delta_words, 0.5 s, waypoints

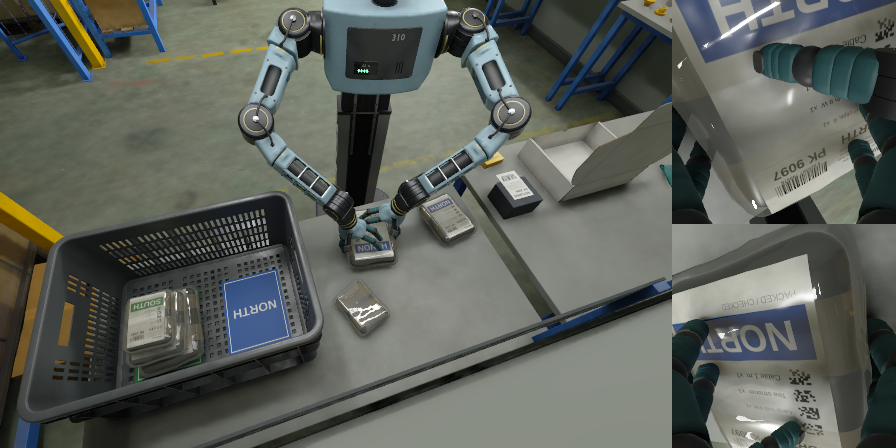R 101 920 506, 38 93 -5, -92 38 12, 106, tips 19 -60 132, 19 62 132, -19 70 129, -19 -60 133. L 156 920 572, -37 93 5, -92 -37 12, 112, tips 18 60 132, 19 -70 128, -19 -61 132, -19 59 132. Base. Camera 966, 1 84 54, 100 -2 0

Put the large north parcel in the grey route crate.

R right 2 up 95 near 2 cw 1 close 14t500503501i500491502m500483506r500506502 L left 6 up 95 near 6 cw 1 tipleft 1 close 12t500497501i500517505m500508502r500494502 B500500500
